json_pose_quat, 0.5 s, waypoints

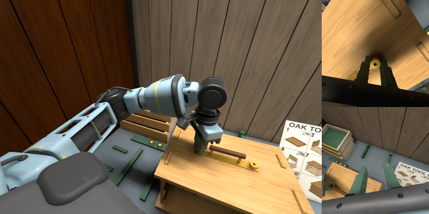R 662 -103 534, 46 51 -72, 75 -67 0, 34. L 441 131 252, -1 0 -100, 66 75 0, 22. Base. Head 37 31. Camera 120 55 599, 68 52 -51, 60 -80 0
{"right": {"position": [0.662, -0.103, 0.534], "rotation": [0.151, -0.847, -0.379, -0.341], "gripper": 0.034}, "left": {"position": [0.441, 0.131, 0.252], "rotation": [0.003, -0.353, -0.936, 0.000], "gripper": 0.022}, "base": [0.000, 0.000, 0.000], "head": [0.647, 0.540]}

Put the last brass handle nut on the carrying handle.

{"right": {"position": [0.662, -0.103, 0.533]}, "left": {"position": [0.441, 0.130, 0.252], "rotation": [-0.001, -0.353, -0.936, 0.002], "gripper": 0.037}, "head": [0.645, 0.539]}
